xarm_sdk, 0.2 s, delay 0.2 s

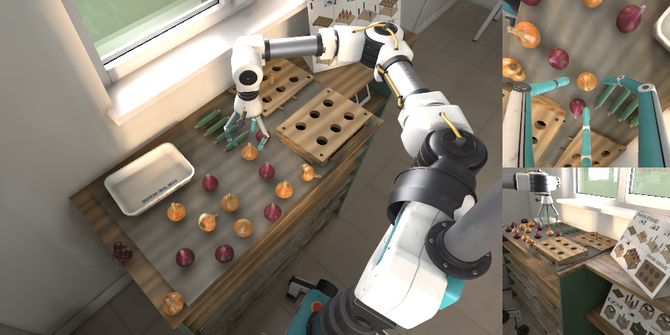R 533 -255 108, 0 0 -100, 98 -18 0, 79, tips 0 -46 199, 40 23 199, -40 23 199. Base. Camera 136 308 969, 32 -46 -83, -83 -56 -1
arm.set_servo_cartesian([533.0, -254.9, 107.7, -179.9, 0.2, 79.9])
arm.set_gripper_position(383)
arm.move_thumb(0.0, -45.7, 199.3)
arm.move_index(39.7, 22.8, 199.4)
arm.move_middle(-39.7, 22.8, 199.4)
base.move(0.0, 0.0, 0.0)

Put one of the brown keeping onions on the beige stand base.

arm.set_servo_cartesian([533.8, -254.7, 80.0, -179.9, 0.2, 79.9])
arm.set_gripper_position(340)
arm.move_thumb(0.0, -40.4, 199.3)
arm.move_index(35.7, 20.8, 199.3)
arm.move_middle(-35.7, 20.8, 199.4)
base.move(0.0, -0.1, 0.0)
